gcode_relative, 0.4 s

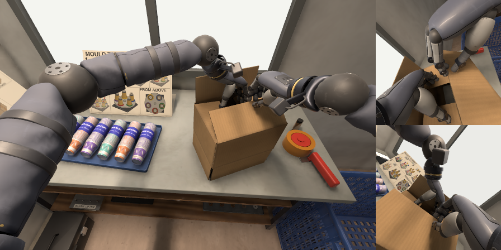R 554 -164 1068, 38 15 -91, 83 39 40, 4, tips 15 36 124, 21 58 126, 5 52 123, -13 58 122, -28 61 109. L 596 -119 1010, -14 -8 -99, -57 82 1, 89, tips 13 5 125, 21 -99 125, 3 -99 125, -13 -100 122, -27 -99 105. Base. Head 4 46. Camera 129 5 1390, 70 4 -72, 6 -100 0

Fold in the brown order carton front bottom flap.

T1 G91 G1 X6.4 Y1.1 Z-16.6 A0.0 B-11.9 C7.7 S22.2
T1 M100 (thumb) -0.4 -2.3 0.1
T1 M100 (index) -1.0 1.2 -0.7
T1 M100 (middle) 0.1 4.9 0.2
T1 M100 (ring) 0.0 1.3 -0.1
T1 M100 (little) 0.5 1.8 0.0
T2 G91 G1 X0.0 Y0.0 Z0.0 A0.0 B0.0 C0.0 S79.8
T2 M100 (thumb) 1.0 -6.2 0.8
T2 M100 (index) 0.3 2.3 0.8
T2 M100 (middle) 0.6 0.9 -0.7
